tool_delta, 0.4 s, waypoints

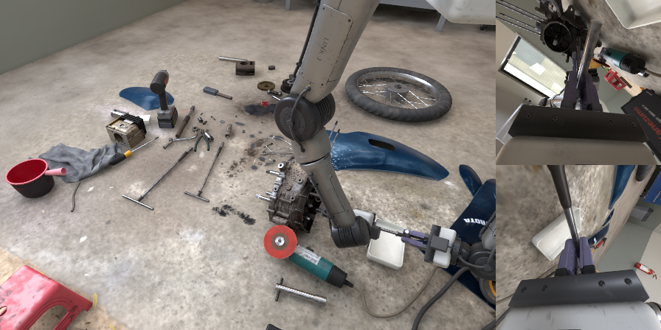R 356 714 512, 59 60 55, 19 -76 62, 9. L 442 691 457, -79 26 56, -37 53 -77, 10. Base. Camera 839, 0 68 74, 100 0 0

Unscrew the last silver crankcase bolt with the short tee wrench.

R501500500500500501491 L500499501500501463520 B500500500
